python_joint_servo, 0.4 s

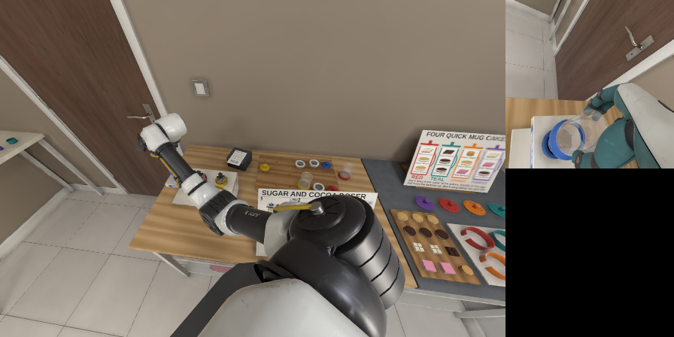R joints 44 0 77 0 -83 0, 644 -227 261, 0 0 -100, 100 1 0, 51, tips 14 14 124, 24 79 125, 6 80 125, -10 43 56, -22 42 51. Torso joints 455. Base. Head -49 47. Camera 45 -63 757, 45 -51 -73, -75 -66 0
arm.servo_j([0.768, -0.007, 1.336, -0.007, -1.457, -0.005])
arm.gripper.move(0.051)
arm.move_thumb(0.014, 0.014, 0.124)
arm.move_index(0.024, 0.079, 0.125)
arm.move_middle(0.006, 0.080, 0.125)
arm.move_ring(-0.010, 0.043, 0.056)
arm.move_little(-0.022, 0.042, 0.051)
torso.move(0.455)
base.move(0.000, 0.000, 0.000)
head.move(-0.854, 0.818)

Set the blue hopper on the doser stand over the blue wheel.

arm.servo_j([0.728, -0.006, 1.296, -0.006, -1.376, -0.005])
arm.gripper.move(0.036)
arm.move_thumb(0.015, 0.031, 0.121)
arm.move_index(0.023, 0.070, 0.124)
arm.move_middle(0.006, 0.071, 0.123)
arm.move_ring(-0.011, 0.042, 0.056)
arm.move_little(-0.021, 0.041, 0.051)
